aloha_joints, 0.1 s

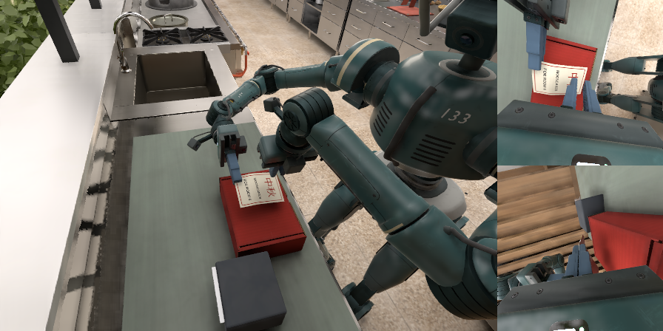R joints 45 59 -48 103 -44 45 21, 484 -135 143, 23 95 -21, -5 -21 -98, 0. L joints 89 9 -72 91 -83 89 -21, 403 -90 173, -8 -33 -94, -97 24 0, 13. Torso joints 343. Base. Camera 677 236 588, -37 -62 -69, -87 48 4
[1.555, 0.157, -1.263, 1.585, -1.450, 1.556, -0.372, 0.11, 0.777, 1.034, -0.839, 1.803, -0.772, 0.785, 0.367, 0.00, 0.343, 0.000, 0.000, 0.000]

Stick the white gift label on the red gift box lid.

[1.532, 0.161, -1.281, 1.589, -1.471, 1.536, -0.381, 0.11, 0.755, 1.024, -0.839, 1.789, -0.770, 0.785, 0.338, 0.00, 0.343, 0.000, 0.000, 0.000]
